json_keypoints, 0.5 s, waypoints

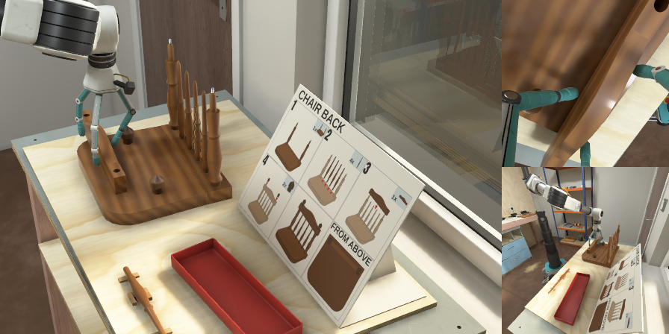R 450 -449 79, -3 5 -100, -63 77 6, 102, tips 0 -17 197, 67 38 199, -67 39 199. Base. Camera -964 -1198 1018, 81 23 -54, 27 -96 0
{"arm": {"points": [452.7, -455.4, 198.9, 488.1, -496.7, 75.7, 411.1, -402.0, 82.5], "thumb": [0.0, -17.3, 196.8], "index": [67.5, 38.1, 198.8], "middle": [-67.4, 38.7, 198.9]}, "base": [0.0, 0.0, 0.000]}

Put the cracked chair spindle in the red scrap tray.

{"arm": {"points": [452.4, -455.1, 222.1, 486.1, -495.0, 99.4, 412.8, -404.8, 105.1], "thumb": [0.0, -24.6, 199.2], "index": [58.3, 33.8, 199.6], "middle": [-59.2, 34.4, 199.7]}, "base": [0.0, 0.1, 0.000]}
